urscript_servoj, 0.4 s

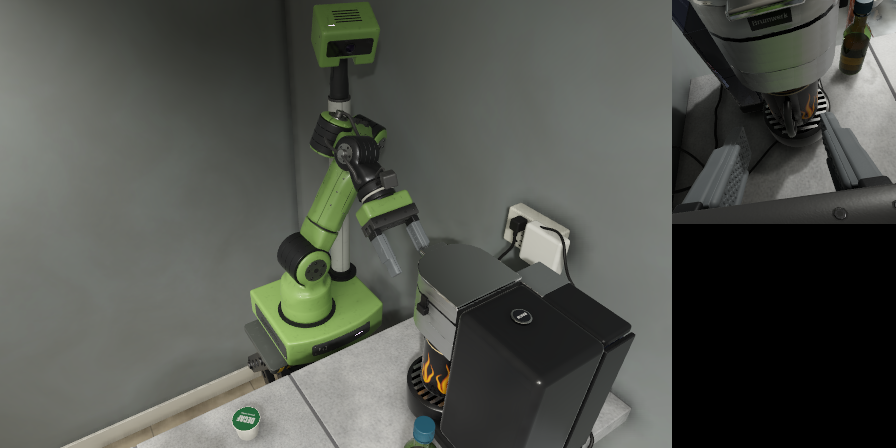R joints 87 -35 29 106 -75 29 -154, 372 38 1342, 78 1 -62, -1 -100 -3, 61. Torso joints 261. Camera 922 -434 1897, -72 42 -55, 51 86 -1
servoj([1.5271, -0.6086, 0.5126, 1.8487, -1.3023, 0.5011, -2.6832])
rq_move(90)
set_torso([0.261])

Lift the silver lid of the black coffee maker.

servoj([1.5316, -0.6198, 0.5100, 1.8772, -1.3001, 0.4900, -2.7036])
set_torso([0.303])
